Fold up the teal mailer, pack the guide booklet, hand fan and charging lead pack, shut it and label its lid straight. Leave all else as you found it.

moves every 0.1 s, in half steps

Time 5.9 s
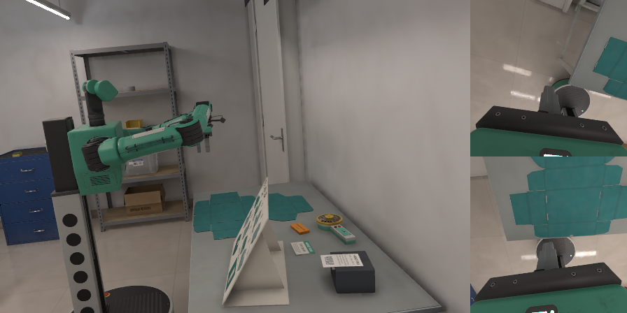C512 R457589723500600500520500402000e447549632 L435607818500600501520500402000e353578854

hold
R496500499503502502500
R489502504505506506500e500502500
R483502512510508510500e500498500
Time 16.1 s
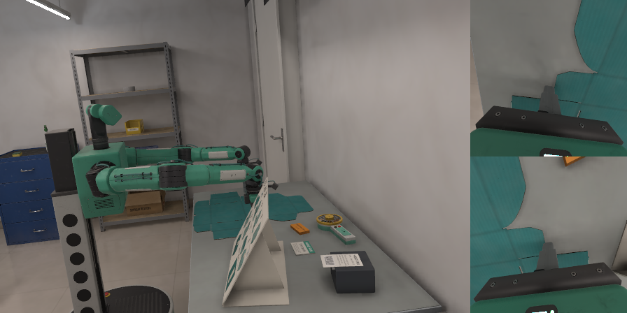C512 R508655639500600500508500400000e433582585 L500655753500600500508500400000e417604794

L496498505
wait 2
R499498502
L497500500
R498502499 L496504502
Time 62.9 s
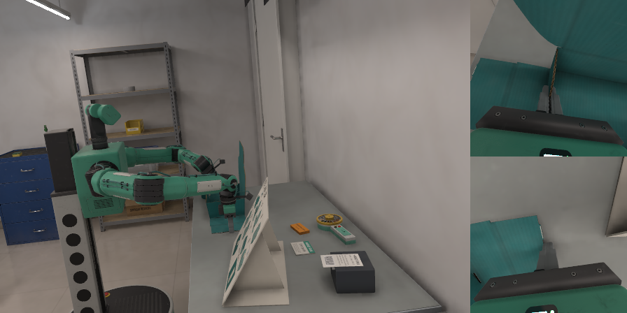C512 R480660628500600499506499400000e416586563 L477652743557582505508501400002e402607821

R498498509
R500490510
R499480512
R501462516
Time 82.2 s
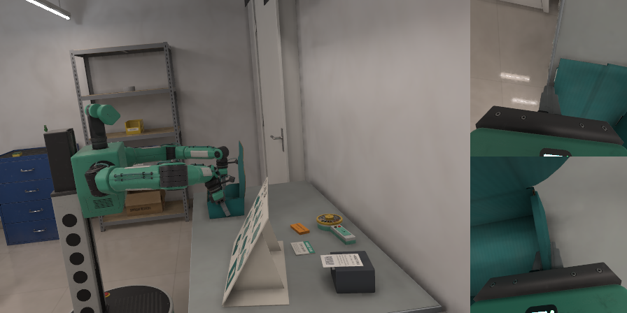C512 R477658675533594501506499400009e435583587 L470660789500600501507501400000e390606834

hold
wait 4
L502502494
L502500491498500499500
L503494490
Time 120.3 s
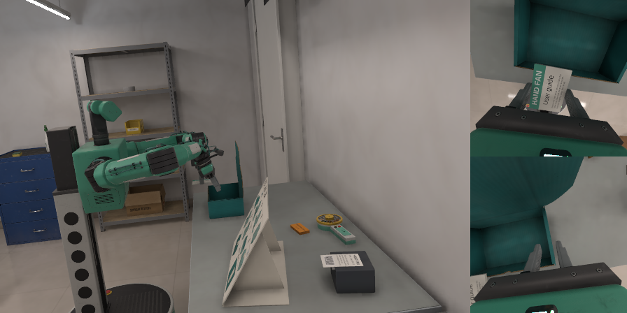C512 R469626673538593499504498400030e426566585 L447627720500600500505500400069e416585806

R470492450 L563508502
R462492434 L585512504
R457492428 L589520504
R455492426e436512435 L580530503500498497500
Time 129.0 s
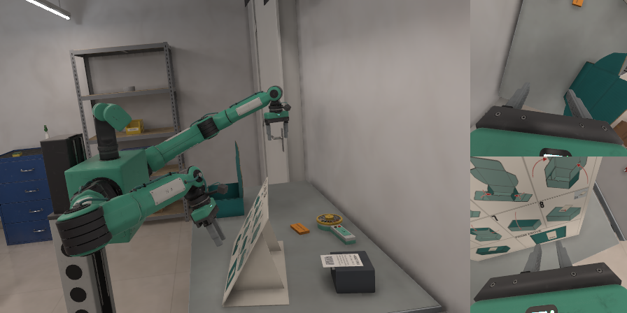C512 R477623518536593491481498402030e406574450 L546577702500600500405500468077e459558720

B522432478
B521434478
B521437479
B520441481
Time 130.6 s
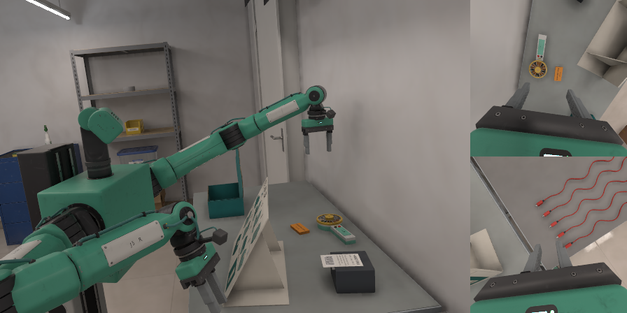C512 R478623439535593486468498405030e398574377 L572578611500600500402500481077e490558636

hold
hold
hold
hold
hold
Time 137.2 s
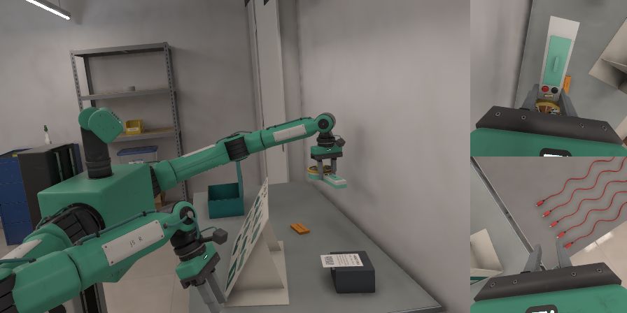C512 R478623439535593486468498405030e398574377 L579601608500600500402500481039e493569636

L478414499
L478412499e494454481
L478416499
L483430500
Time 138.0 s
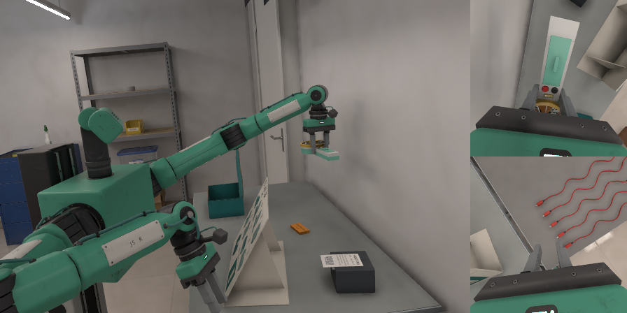C512 R478623439535593486468498405030e398574377 L573577607500600500402500480039e491557633

hold
hold
hold
L496498499
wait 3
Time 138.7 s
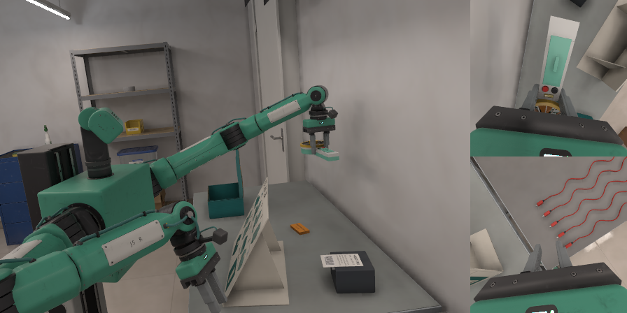C512 R478623439535593486468498405030e398574377 L573577607500600500402500480039e491557633

B500501500
L497498500 B498506502
B495512504
B493519506
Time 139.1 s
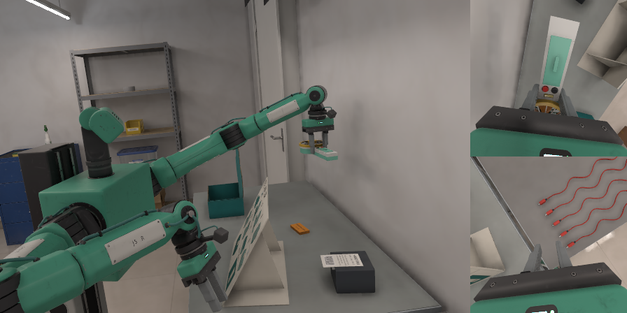C512 R479623442535593487468498405030e398574379 L572577611500600500402500480039e490558636

L496498509500500500500 B491525508
B489531510
L498498503 B486536511
B484542513
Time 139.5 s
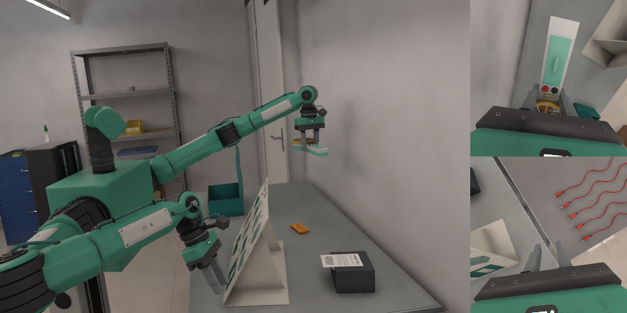C512 R479623460535593488471498404030e400574393 L568578632500600500403500477039e485557652

B482547515
B481552517
B479556518
B478560519
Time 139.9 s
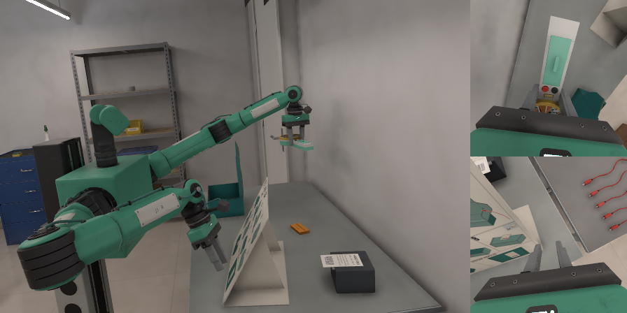C512 R479623485536593489475498403030e403574417 L560577661500600500404500473039e476557680

B476563520
B475566521
B474567522
B474569522
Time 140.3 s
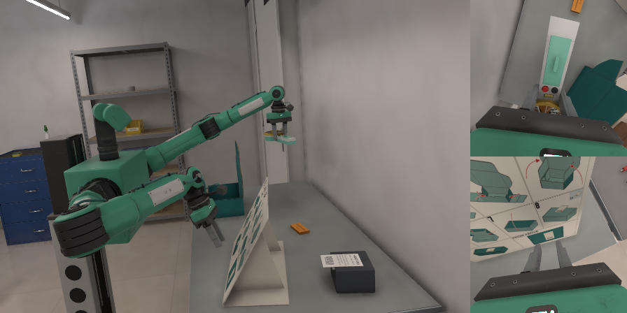C512 R476623521536593491481498402030e405574448 L546577701500600500406500467039e461557715

B473570523
B473571523
B473570523
B474569522
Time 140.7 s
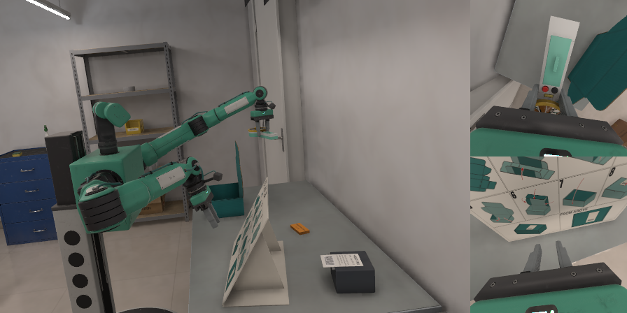C512 R471623564537593494489498401030e405574482 L527577749500600500408500460039e443557752

B474567521
B475565521
B476562520
B477559519
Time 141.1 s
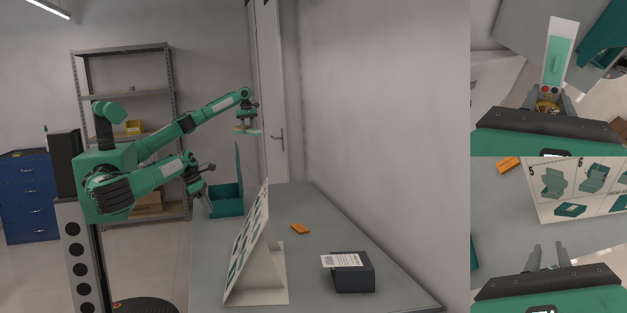C512 R463623598537593496495498400030e403574513 L508577786500600500411500454039e425557785

B479556518
B481551517
B483547515
B484542513
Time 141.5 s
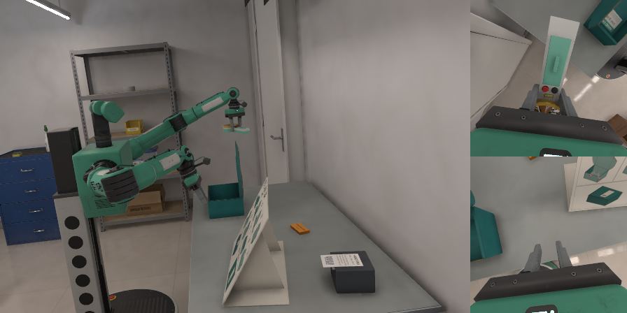C512 R457623625537593498499498400030e400574538 L493578815500600500413500450039e408558810

B486536511
B489530510
B492524508
B494518506
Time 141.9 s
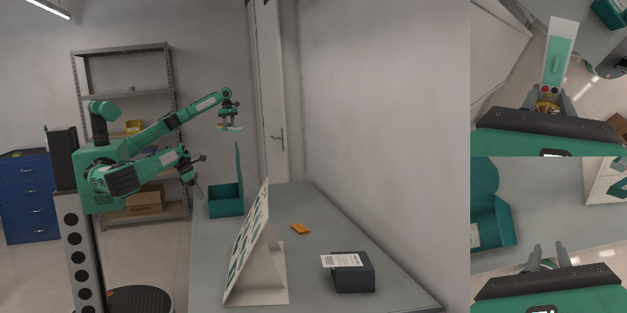C512 R452623640537593499502498400030e398574552 L483578831500600500415500448039e398557825

B495511504
B498505502
hold
hold
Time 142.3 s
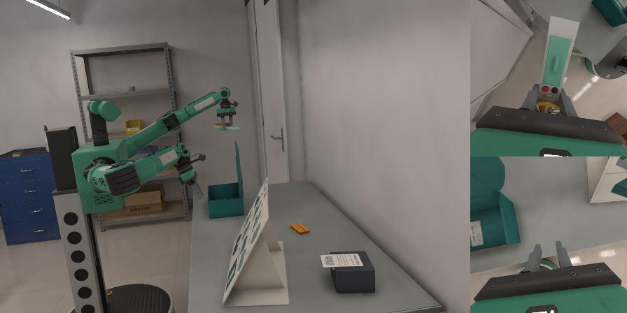C512 R451623642537593499503498400030e397574556 L481577833500600500415500447039e395557828

hold
hold
hold
hold
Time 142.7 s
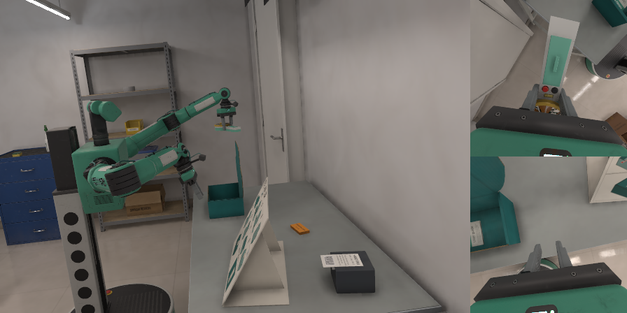C512 R451623642537593499503498400030e397574556 L481577833500600500415500447039e395557828

hold
L490504483500502500500
L484512465500506500500
L476522445500508500500e482504521
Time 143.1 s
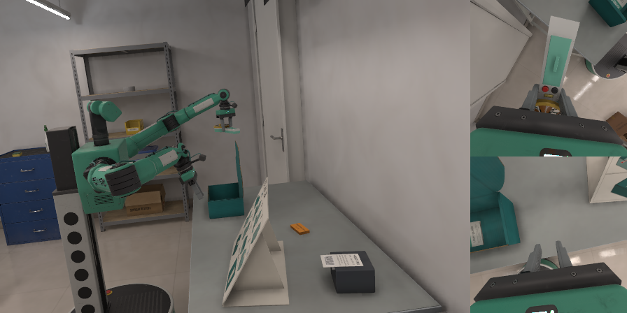C512 R451623642537593499503498400030e397574556 L480579830500600500414500449039e394559831

L471528428500510500500e479500522
L467530420500512500500
L468532419500514500500
L468532419499512502500
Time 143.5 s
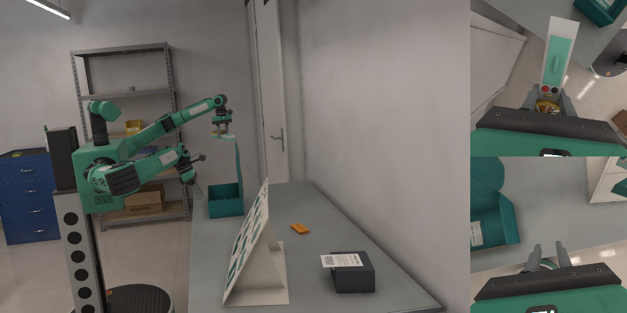C512 R451623642537593499503498400030e397574556 L474587812500600501409500458039e389561836

L470532420499512502500
L471532418498512499500e503512502
L472532417498512499500e507508498
L477530418499512502500e513506490
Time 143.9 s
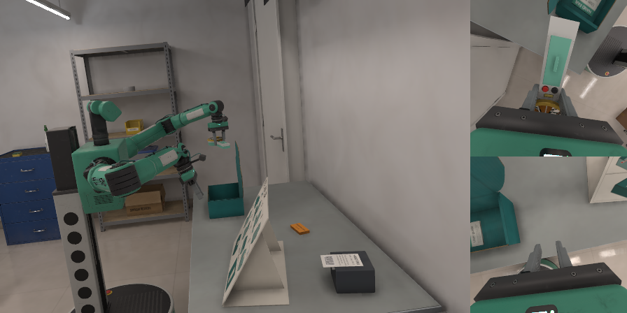C512 R451623642537593499503498400030e397574556 L468594794500600500406500465039e389563837

L481532418499512502500
L485534416500512500500
L490532417500514500500
L494532415500514500500
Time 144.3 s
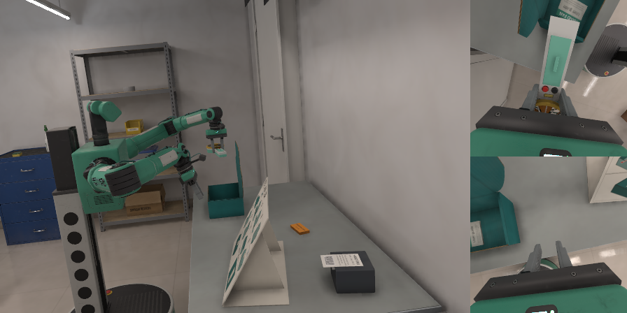C512 R451623642537593499503498400030e397574556 L466602777500600500403500475039e394566833

L496532415500512500500
L500532417500512500500e537506460
L502532417498512499500e538502456
L502532417500512500500
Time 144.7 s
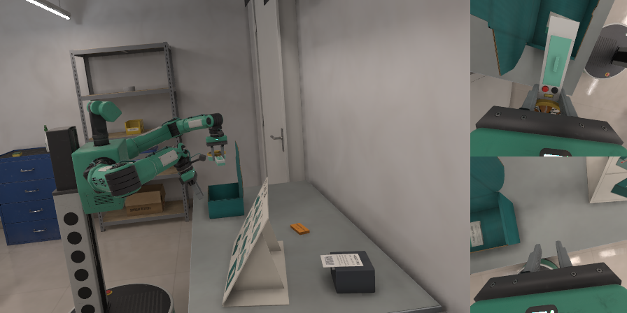C512 R451623642537593499503498400030e397574556 L467610759500600500401500483039e401567825

L501534416500512500500
L502532417500512500500
L504530418498512499500
L502532417498512499500e538516443
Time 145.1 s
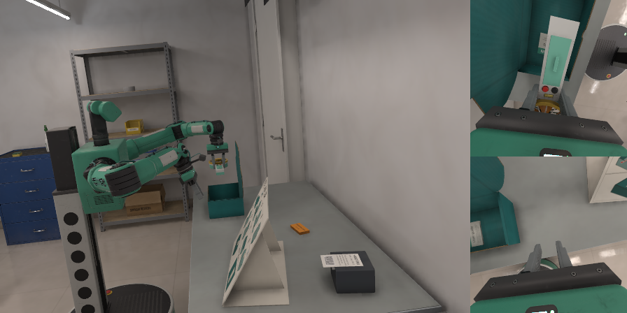C512 R451623642537593499503498400030e397574556 L468617741500600500400500492039e410570814

L502532417500512500500e534514441
L502532417500512500500e534510435
L504532418500512500500
L504530418498512499500
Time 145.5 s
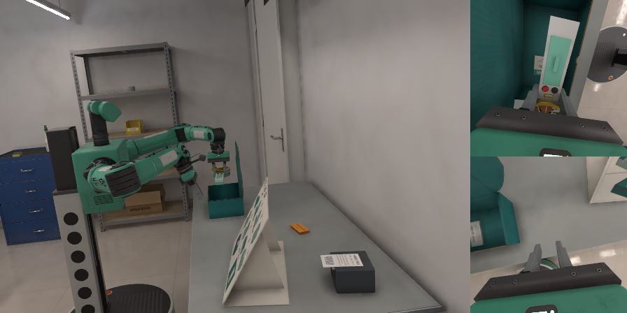C512 R451623642537593499503498400030e397574556 L470625723499600500400499501039e417573801

L502530421498512499500
L501526436498510499500
L500518453501506498500
L500506477
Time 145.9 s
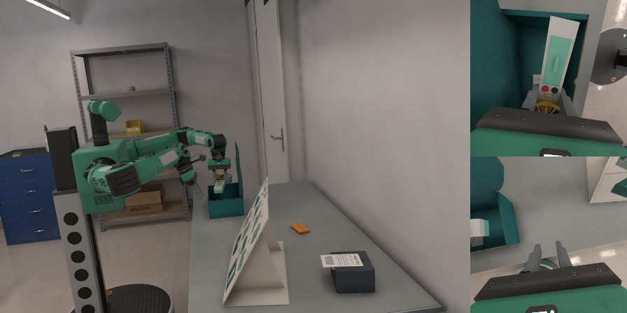C512 R451623642537593499503498400030e398574556 L471630710500600501400500507039e422576790

L498500493
hold
hold
hold
hold
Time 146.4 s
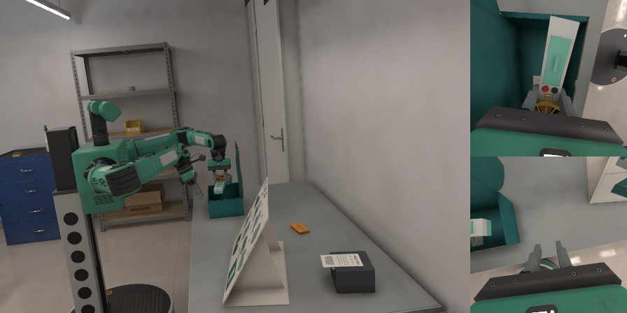C512 R451623642537593499503498400030e398574556 L471630710500600500400500507039e422577789

L498496503
L496496505
hold
L498496503
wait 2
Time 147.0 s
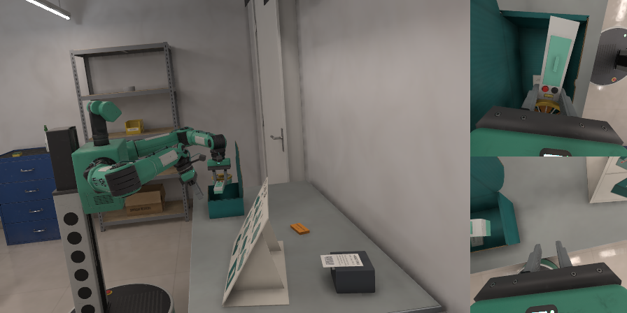C512 R451623642537593499503498400030e398574556 L471630710500600500400500507039e422577789

L502512501500502500500
L506530502e502516497
L506550502500502500500e504524495
L507560500e502532497
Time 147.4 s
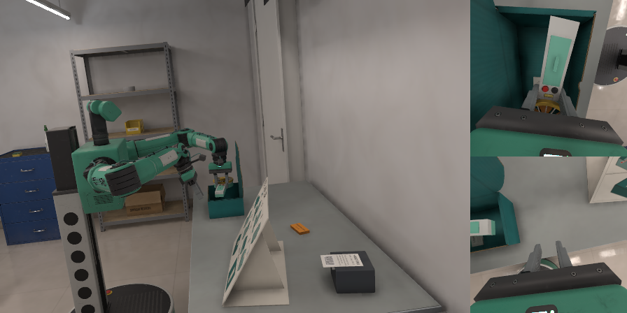C512 R451623642537593499503498400030e398574556 L472636710500600500400500508039e422579789

L506568502e504540495
L506566502e504534491
L503556502
L502542501
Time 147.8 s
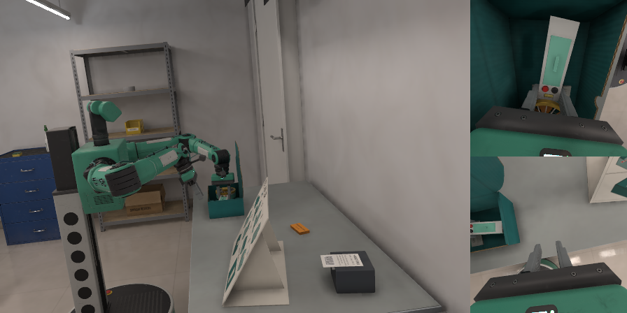C512 R451623642537593499503498400030e397574556 L474651710500600501400500509039e423587787

L500530500
L499524502
L499512502
hold
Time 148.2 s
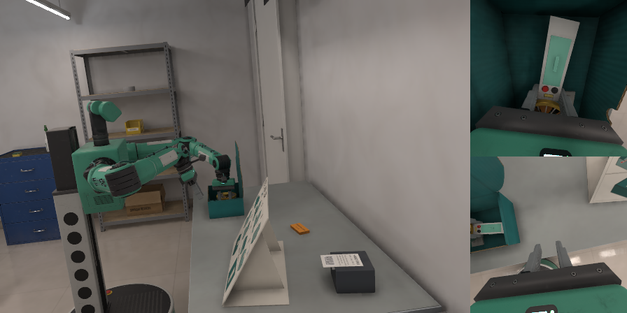C512 R451623642537593499503498400030e398574556 L474656710500600501400500509039e423590787

hold
L496496502
R498496499500500500505 L496498502498500499518
R504486485
R511474466500500500510 L499496502500500500500
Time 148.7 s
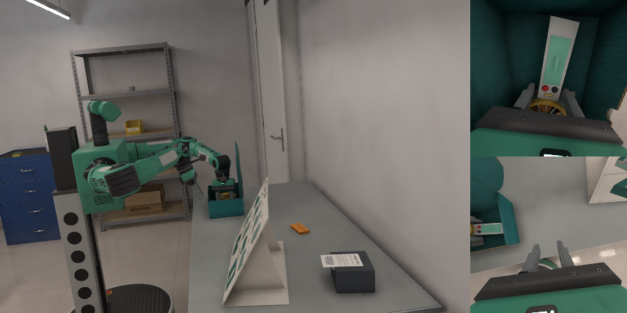C512 R452622641537593499503498400035e396574555 L474656711500600500400500509057e423590788

R519458444500498500500 L497478500
R527448428500498500511 L497458500
R529442422500498500500 L496432502
R529442422500498500510 L493416502e500454497
